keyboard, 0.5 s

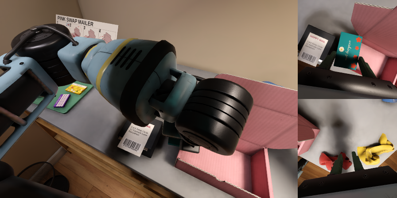R 504 297 114, 3 100 7, 91 -6 42, 28. L 92 322 180, 7 92 40, 98 2 -21, 69. Base. Head 14 46. Camera 459, 0 72 70, 100 0 0

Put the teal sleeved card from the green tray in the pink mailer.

L> d104 f52 s38 e13 x3
